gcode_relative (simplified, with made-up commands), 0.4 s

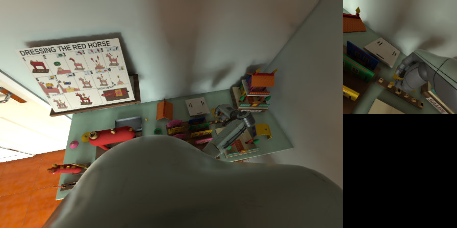R 402 -490 89, 8 0 -100, 99 -14 8, 14, tips 20 39 149, 30 73 150, 8 73 150, -13 48 79. Base. Head -19 60. Camera 92 -24 910, 47 -16 -87, -33 -95 0

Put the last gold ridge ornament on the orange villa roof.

G91 G1 X-3.5 Y-4.2 Z-5.6 A0.0 B0.0 C0.0 S14.9
